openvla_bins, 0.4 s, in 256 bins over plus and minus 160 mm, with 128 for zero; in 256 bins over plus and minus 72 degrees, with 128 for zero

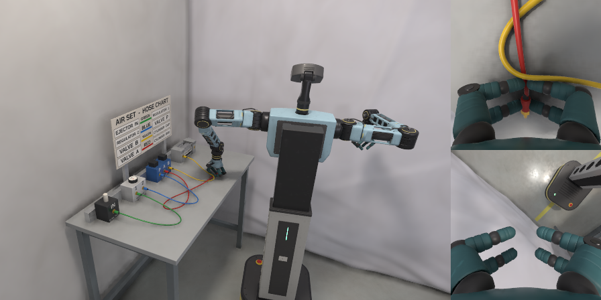R 826 -2 1843, -5 91 42, -94 10 -32, 26, tips 19 -21 109, 19 22 109, -19 21 109, -19 -21 109. L -61 174 1958, -5 91 42, -78 -29 56, 1, tips 19 8 107, 19 -9 106, -19 -11 106, -19 11 106. Base. Camera 971, 4 -91 -42

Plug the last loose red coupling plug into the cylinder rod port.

128 128 127 128 128 128 60 128 128 128 128 128 128 128 128 128 128 128 128 127 81 133 129 110 120 1 128 128 128 128 128 128 128 128 128 128 128 128 128 128 128
